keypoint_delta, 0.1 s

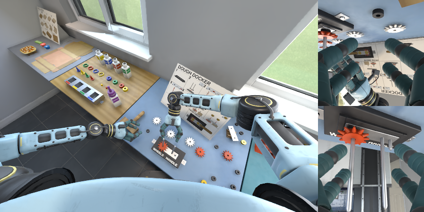R 62 605 207, -11 76 -64, 99 0 -17, 57, tips 18 -37 131, 19 36 131, -19 37 131, -19 -37 131. L -125 605 245, 75 61 26, -32 0 95, 32, tips 18 24 131, 19 -24 131, -19 -24 131, -19 24 131. Base. Camera 704, 0 83 56, 100 0 0

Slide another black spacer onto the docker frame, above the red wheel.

R518502496490499503498498496t500500500i500500500m500500500r500500500 L518506486487497521501497517i500500500m500500500r500500500 B500500500
